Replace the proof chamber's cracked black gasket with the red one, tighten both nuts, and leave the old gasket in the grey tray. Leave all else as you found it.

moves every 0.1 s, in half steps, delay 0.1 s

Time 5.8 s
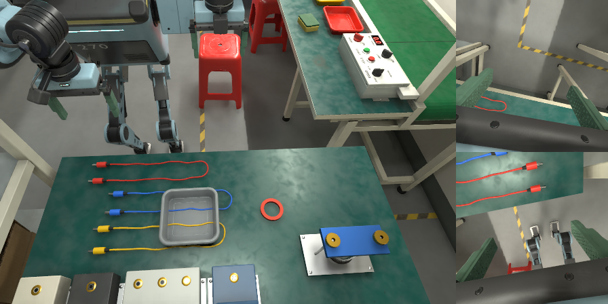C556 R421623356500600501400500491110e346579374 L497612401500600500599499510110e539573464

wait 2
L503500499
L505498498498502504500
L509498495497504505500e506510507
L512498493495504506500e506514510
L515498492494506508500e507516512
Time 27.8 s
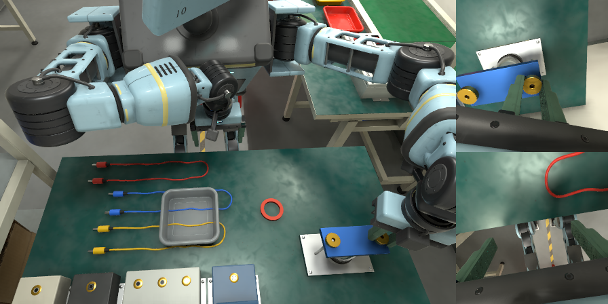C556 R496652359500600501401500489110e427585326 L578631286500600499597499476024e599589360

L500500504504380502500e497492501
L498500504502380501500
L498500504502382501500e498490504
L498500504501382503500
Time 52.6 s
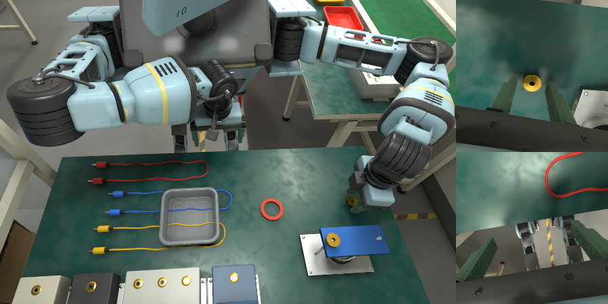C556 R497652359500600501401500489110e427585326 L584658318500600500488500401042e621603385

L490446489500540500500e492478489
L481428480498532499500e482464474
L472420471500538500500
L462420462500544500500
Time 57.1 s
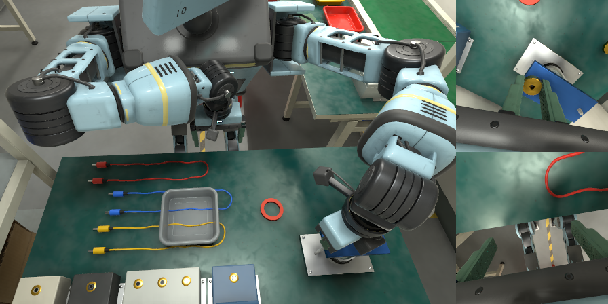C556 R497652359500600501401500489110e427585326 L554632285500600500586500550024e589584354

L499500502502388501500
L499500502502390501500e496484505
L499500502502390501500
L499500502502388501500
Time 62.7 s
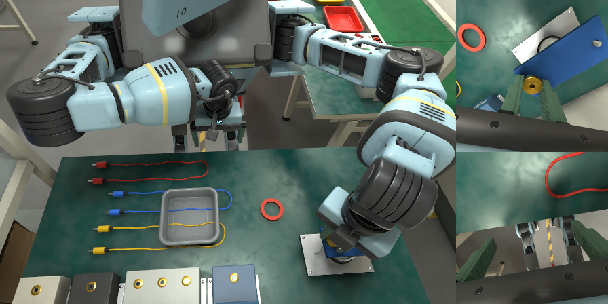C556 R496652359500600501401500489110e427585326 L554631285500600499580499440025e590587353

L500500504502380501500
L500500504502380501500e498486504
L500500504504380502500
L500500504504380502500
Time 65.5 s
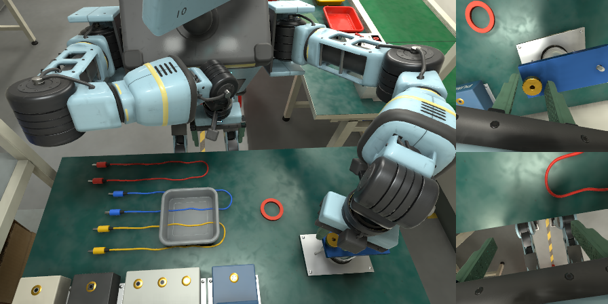C556 R497652359500600501401500489110e427585326 L554631285500600500587500450039e590586353

L500500500498620499500e501504498
L500502500498620499500
L500500500500618500500
L500500500500620500500e501508498
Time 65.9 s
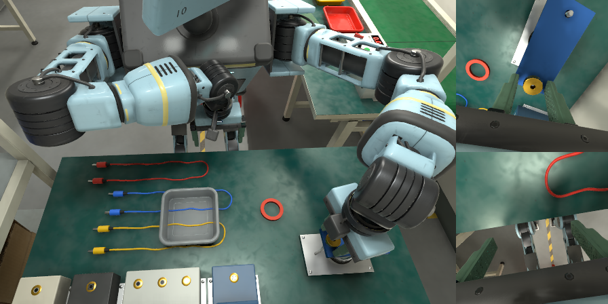C556 R497652359500600501401500489110e427585326 L554631285500600500515500401039e590588353

L500500500498620499500
L500500500498620499500
L500502500500620500500e499506497
L501500498500620500500
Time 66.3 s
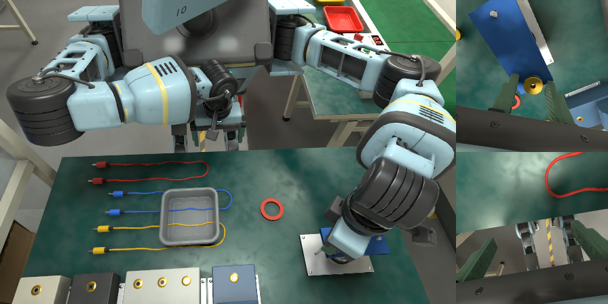C556 R497652359500600501401500489110e427584326 L554631285500600500432500426039e590590352

L500498500497618501500
L500500500497616501500e504504502
L500500500500588500500
L500500500500542500500
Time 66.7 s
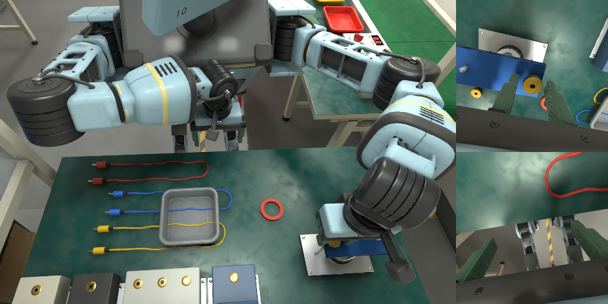C556 R497653359500600501401500489110e427585326 L554631285500600500400500503039e590591352

L500500500500512500500
hold
hold
L498500499500498500461
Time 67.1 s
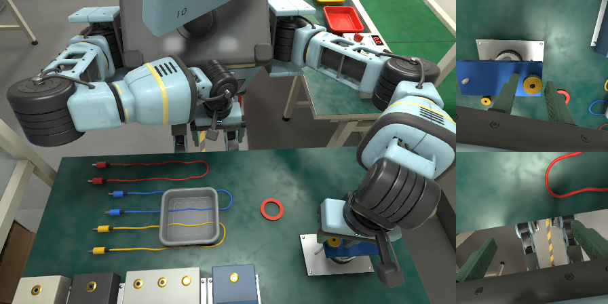C556 R497652359500600501401500489110e427585326 L554631285500600500401500514039e590592352

hold
L500500500
hold
L500500500500474500500
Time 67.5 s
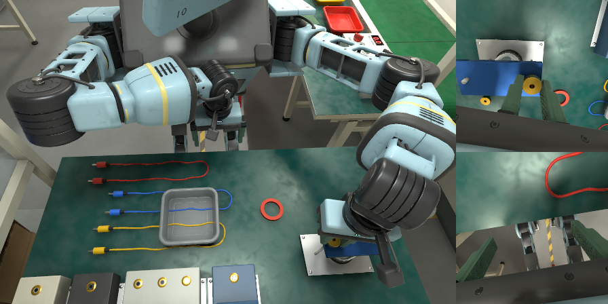C556 R497652359500600501401500489110e427585326 L554631285500600500401500513025e590591352

L500500500500430500500
L500500500500396500500e501492503
L500500500502384501500
L500500500502382501500e497488501
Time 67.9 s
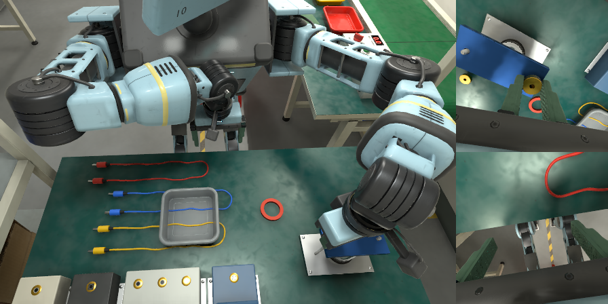C556 R497652359500600501401500489110e427585326 L554631285500600500409500458025e590591352

L500500500502380501500
L502500501502380501500
L502500501502380501500e499490502
L502500501503380499500
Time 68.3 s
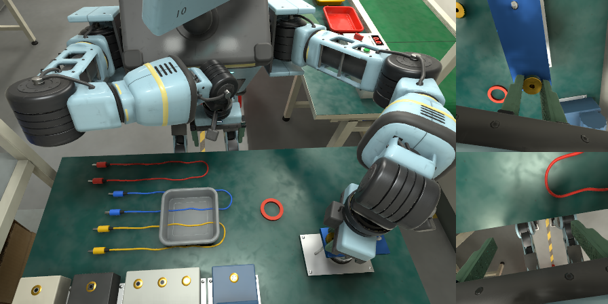C556 R496652359500600501401500489110e427585326 L554631285499600500475500403025e590590352

L501500503503380499500
L501500503503380499500e498488504
L501500503503380499500
L501500503502380501500
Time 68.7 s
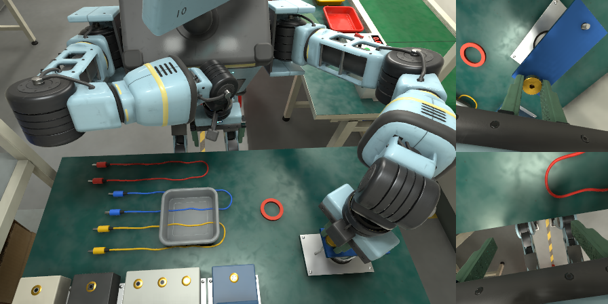C556 R497652359500600501401500489110e427585326 L554631285500600499560500420025e590587353

L499500502502380501500e498490504
L499500502502380501500
L499500502502380501500e496486503
L499500502502382501500
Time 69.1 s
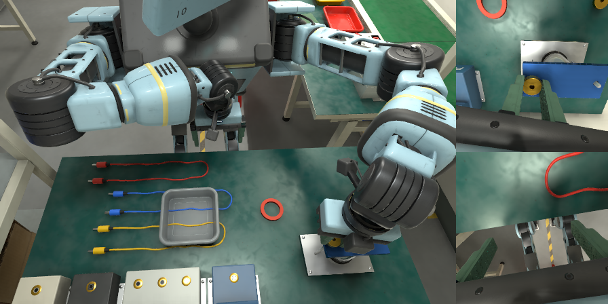C556 R496652359500600501401500489110e427585326 L554631285500600499600500498024e589585353

L499500502502382501500
L499500502502380501500e496490503
L499500502501380503500
L499500502501380503500e496482505
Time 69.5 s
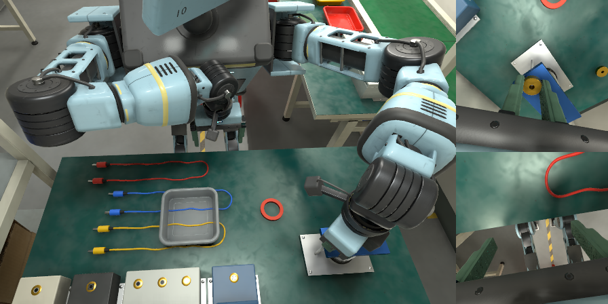C556 R497652359500600501401500489110e427585326 L554631285501600499564500577024e589583354

L499500502501380503500
L499500502502380501500
L499500502502380501500e494486504
L499500502502404501515
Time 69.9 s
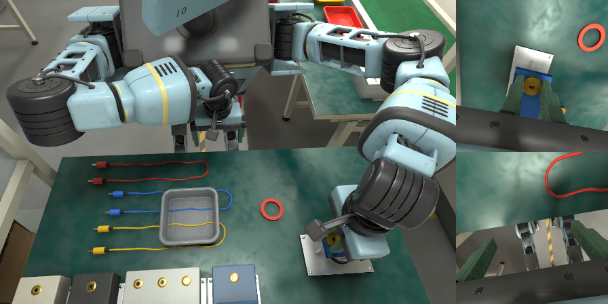C556 R497652359500600501401500489110e427585326 L554631285500600499480501598024e588580354

L499500502502450501500
hold
hold
L502500501500524500500
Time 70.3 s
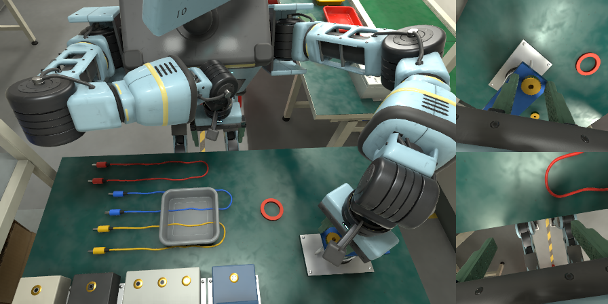C556 R497652359500600501401500489110e427585326 L554631285500600500449500586039e587578355

L500500500500570500500
L500500500500606500500e504510497
L500500500498618499500
L500500500497618501500
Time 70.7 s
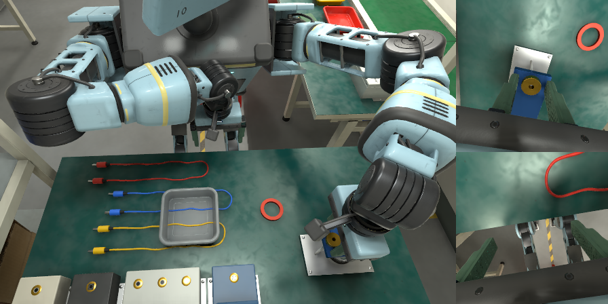C556 R497652359500600501401500489110e427585326 L554631285500600500503500600039e588580354

L500502500500620500500e504512500
L500500500500620500500
L500498500500620500500
L500500500498620499500e502508496
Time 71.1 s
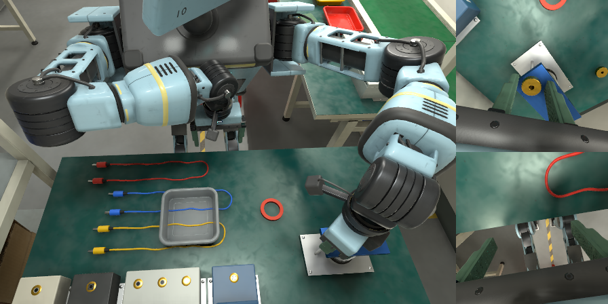C556 R496652359500600501401500489110e427585326 L554631285500600500580500560039e589583354

L500500500498620499500
L500500500498618499500
L500502500500620500500e500510496
L501500498500620500500
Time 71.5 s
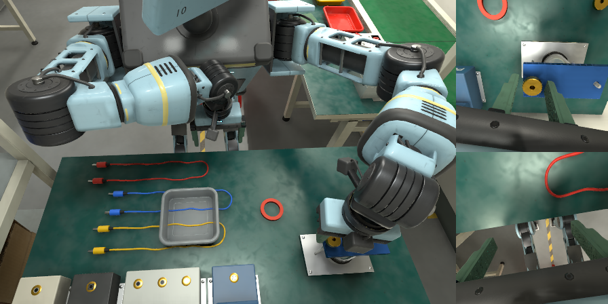C556 R496652359500600501401500489110e427585326 L554631285500600500597500476039e589586353

L500498500498620499500
L500500500498620499500e503508499
L500500500500618500500
L500500500500618500500e502506501
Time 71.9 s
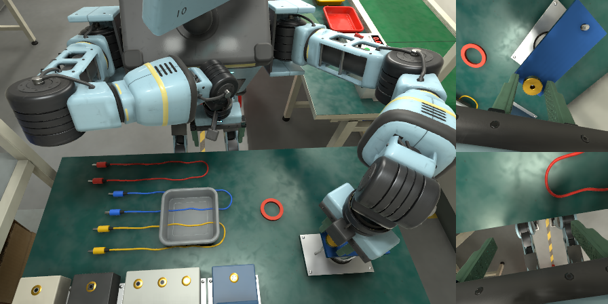C556 R497652359500600501401500489110e427585326 L554631285500600500541500409039e590587353

L500502500498620499500
L500500500498620499500
L500500500500620500500e500504500
L500500500500620500500
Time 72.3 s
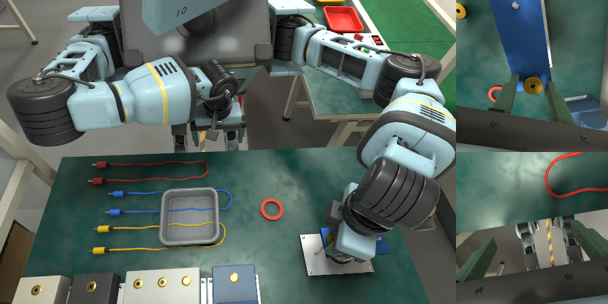C556 R497652359500600501401500489110e427585326 L554631285500600500455500411039e590590352

L500500500498620499500
L500502500498618499500e501506498
L500500500499616502500
L500498500499598502500
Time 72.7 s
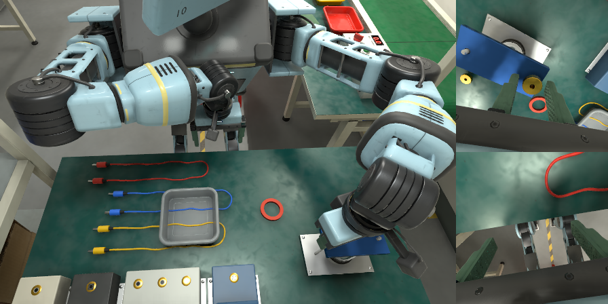C556 R497652359500600501401500489110e427585326 L554631285500600500402500479039e590591352

L500500500500552500500
hold
L500500500
L503500499498500499500
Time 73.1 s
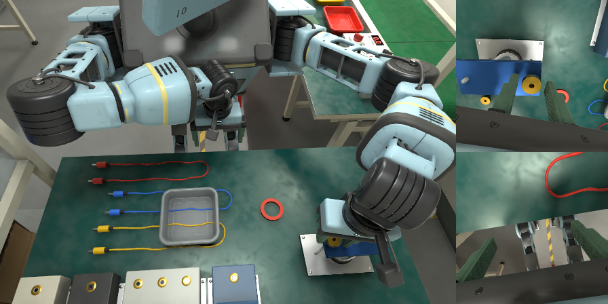C556 R497652359500600501401500489110e427585326 L554631285500600500401500513039e590592351

hold
L500500500
L497500501500500500461
hold
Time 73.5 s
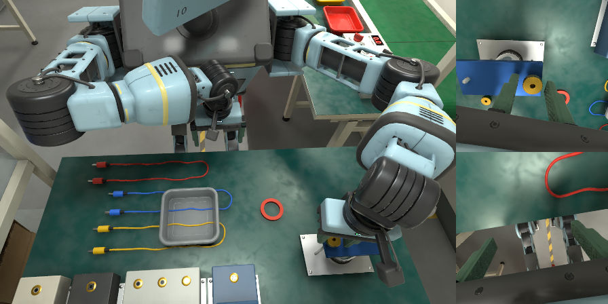C556 R497652359500600501401500489110e427585326 L554631285500600500401500513038e590592352

hold
L500500500
L500500500502482501500
L500500500502438501500e499494502
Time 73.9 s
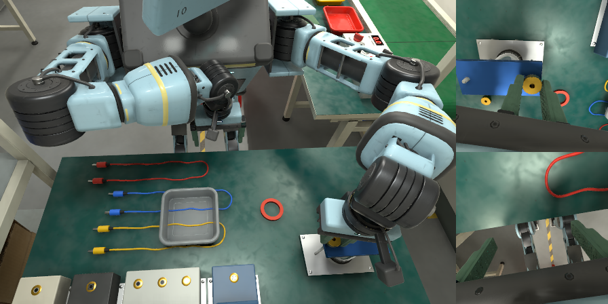C556 R497652359500600501401500489110e427585326 L554631285500600500401500512025e590592352

L500500500500402500500
L500500500500390500500e502490505
L500500500502386501500
L500500500502382501500
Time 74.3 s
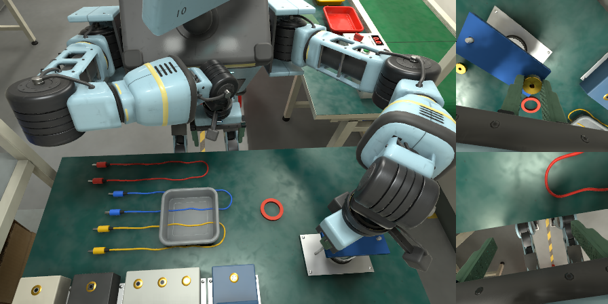C556 R496652359500600501401500489110e427585326 L554631285500600500417500444025e590591352

L502500501502380501500e499490502
L502500501502382501500
L502500501502380501500
L502500501503380499500e498490504
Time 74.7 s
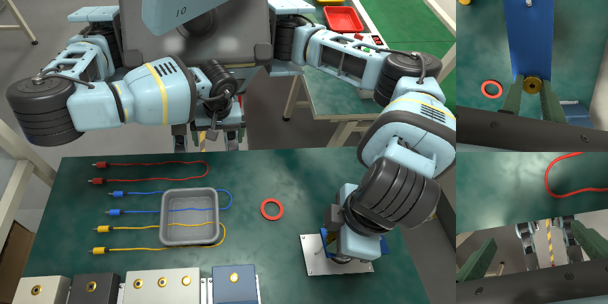C556 R496652359500600501401500489110e427585326 L554631285499600499491499400025e590589352

L502500501503380499500
L501500503503380499500e499488506
L503500504502380501500
L501500503504382502500
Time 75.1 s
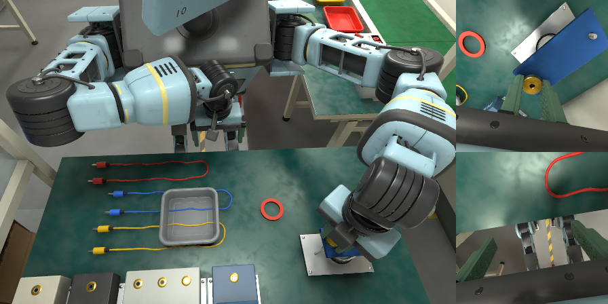C556 R496653359500600501401500489110e427585326 L554631285500600499573499431025e590587353

L500500504504380502500e498490504
L500502504504380502500
L500502504504382502500e496486503
L500502504502380501500
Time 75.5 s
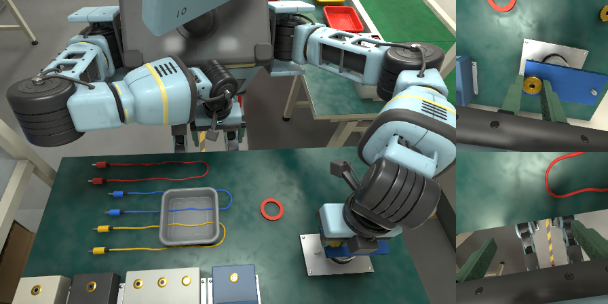C556 R497652359500600501401500489110e427585326 L554631285500600499599500514025e589585353

L500502504502380501500
L498502504502382501500e496488503
L498502504502380501500
L498502504502380501500e495486502
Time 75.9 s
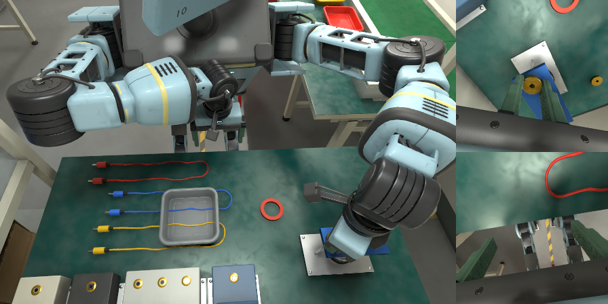C556 R497652359500600501401500489110e427585326 L554631285500600499551500586025e588582354

L498502504502382501500
L496502503502382501500e496486505
L496502503502392501514
L496502503502434501500
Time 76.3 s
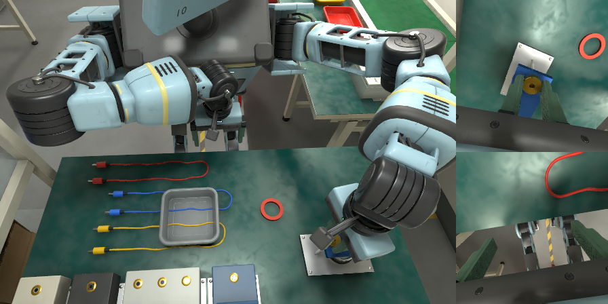C556 R497652359500600501401500489110e427585326 L555631285501600499466501594025e588579355

L500502500502476501500
hold
L500500500499512502500
L499498502499556502500e502500501
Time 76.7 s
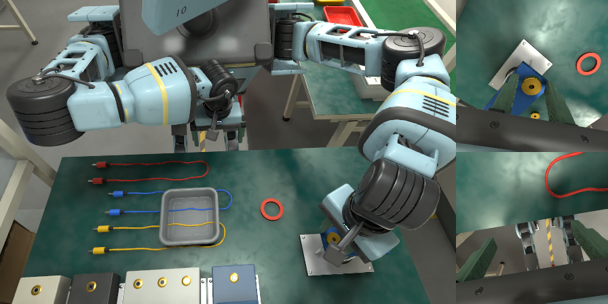C556 R497652359500600501401500489110e427585326 L554631285500600500449500586039e587579355

L500500500498598499500
L500500500498616499500
L500500500500618500500e503514495
L500500500500620500500
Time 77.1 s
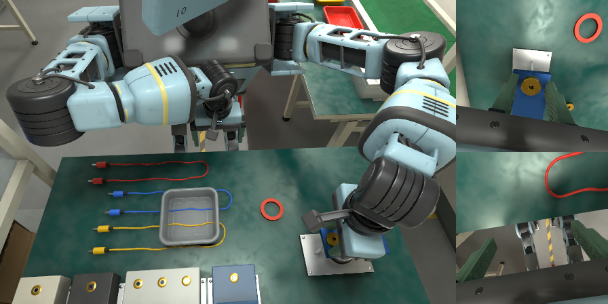C556 R496652359500600501401500489110e427585326 L554631285500600500518500598039e588581354

L500500500498622499500e502508496
L500502500498620499500
L500500500500620500500
L500500500500618500500e502512496
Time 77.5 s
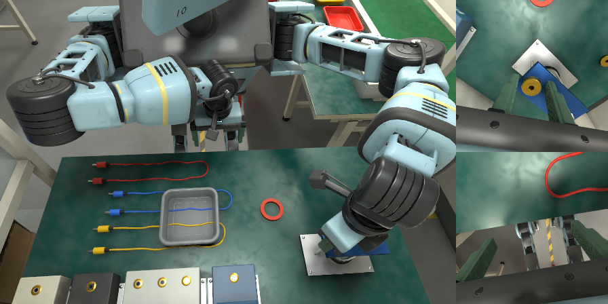C556 R497652359500600501401500489110e427585326 L554631285500600500588500547039e589583354

L501500498498620499500
L500500500498618499500e503508499
L500500500500620500500
L500500500500620500500e501508498
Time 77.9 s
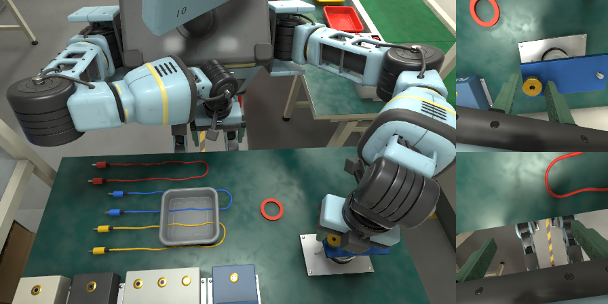C556 R497652359500600501401500489110e427585326 L554631285500600500592500461039e589586353

L500500500500620500500
L500500500498620499500
L500500500498620499500e501506498
L502500501500618500500
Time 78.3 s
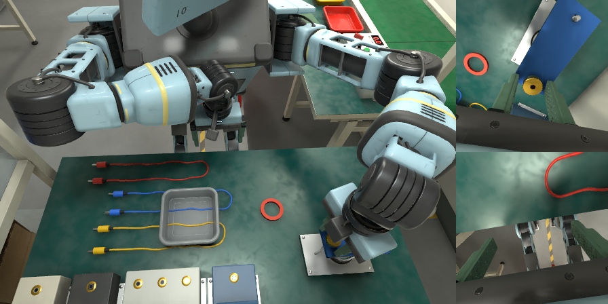C556 R497652359500600501401500489110e427585326 L554631285500600500526500404039e590588352

L500498500500620500500e499506497
L500502500498620499500
L500500500497618501500e503506499
L500502500500616500500
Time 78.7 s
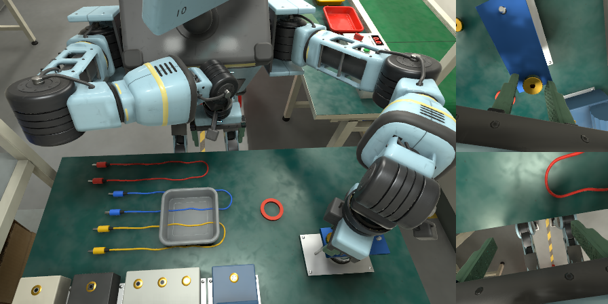C556 R496652359500600501401500489110e427584326 L554631285500600500441500419039e590590352

L500498500498614499500e499502497
L500500500498614499500
L500500500500608500500
L500502500500572500500
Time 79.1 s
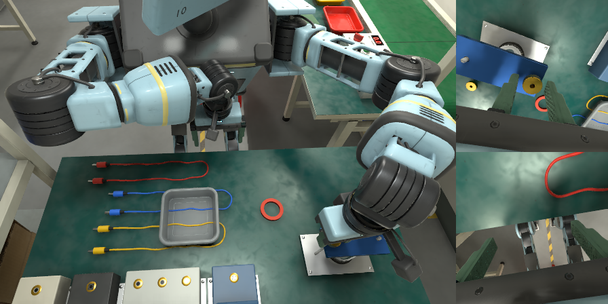C556 R496652359500600501401500489110e427585326 L554631285500600500400500491039e590591352

hold
L500500500499504502500
hold
L500500500500500500461
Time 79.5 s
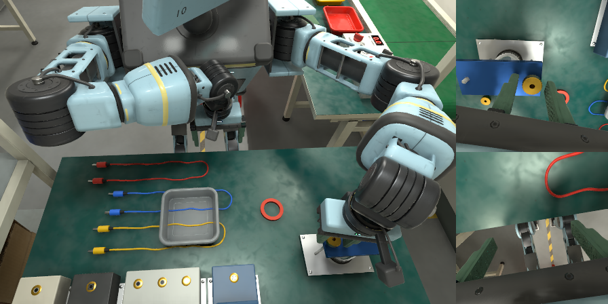C556 R497652359500600501401500489110e427585326 L554631285500600500401500513039e590592351

hold
hold
hold
L500498500500494500500
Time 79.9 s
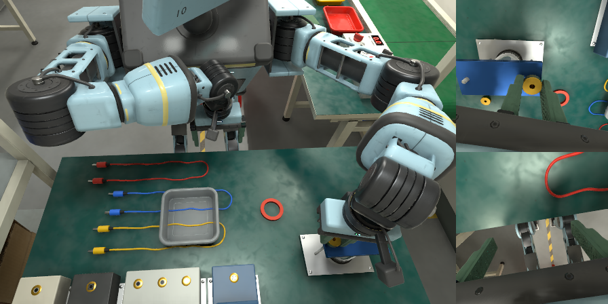C556 R497652359500600501401500489110e427585326 L554631285500600500401500513026e590592351

L500498500500456500500e499490502
L500498500502414501500
L500498500502390501500e497488501
L500498500502382501500
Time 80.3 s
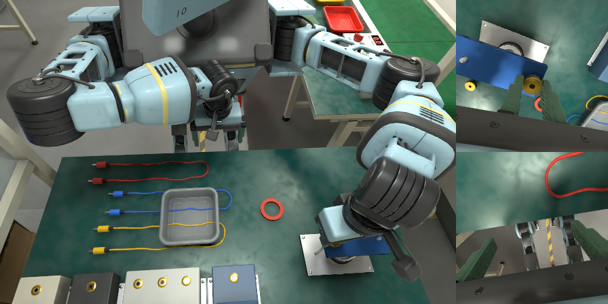C556 R496652359500600501401500489110e427585326 L554631285500600500404500471026e590591352

L500498500502380501500
L502498501502380501500e501494503
L502498501503380499500
L502498501503380499500e496488500
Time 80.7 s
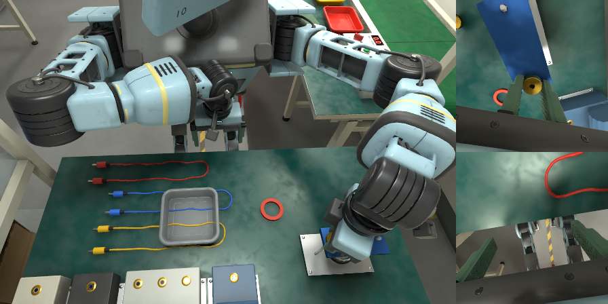C556 R496652359500600501401500489110e427585326 L554631285499600500463500407026e590590352

L502498501503380499500
L502498501503380499500e499488506
L503498504503380499500
L503498504502380501500e499490502
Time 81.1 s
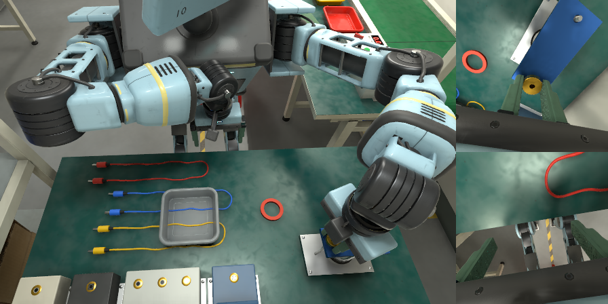C556 R496652359500600501401500489110e427585326 L554631285500600499550499413026e590588353

L501498503502382501500
L500498504504382502500e496486503
L500498504504380502500
L500498504504380502500
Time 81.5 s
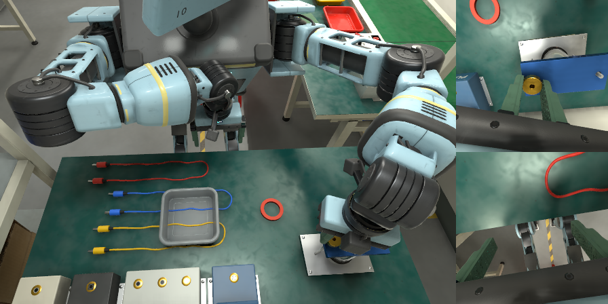C556 R497652359500600501401500489110e427585326 L554631285500600499599500484026e589586353

L500498504504380502500e496488503
L500498504504380502500
L498498504502380501500
L498498504502382501500e497486505
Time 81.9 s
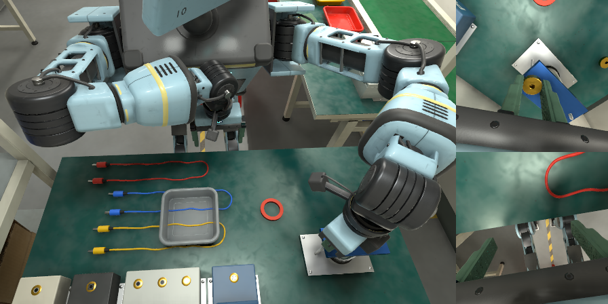C556 R497652359500600501401500489110e427585326 L554631285500600500573500568025e589583354

L498498504502382501500
L498500504502380501500e496484505
L496500503502380501500
L497500501502386501500
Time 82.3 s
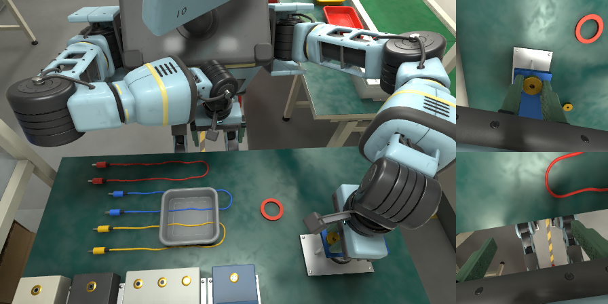C556 R497653359500600501401500489110e427585326 L554631285500600500493500600025e588580354

L497498501502422501500e494486504
L497494501500468500500
hold
L499498502500500500500
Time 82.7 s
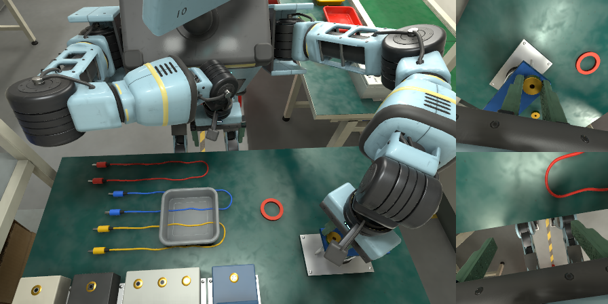C556 R497652359500600501401500489110e427585326 L554630285500600500449500586025e587578355

hold
hold
L497484501500548500500
L498472504500590500500
L498472513500582500500
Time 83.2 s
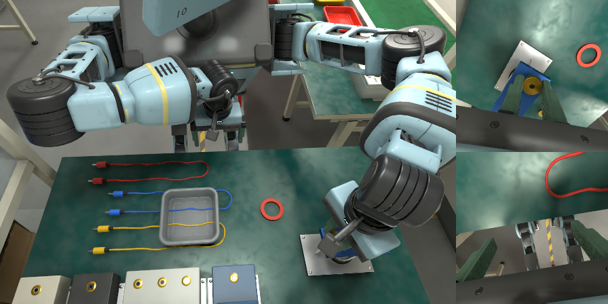C556 R497652359500600501401500489110e427585326 L554628285500600500470500595025e587578355

L499482526500558500500e517494515
L498494537500568500500e527496522
L497506543500594500500e534506523
L497516547500606500500e538514522
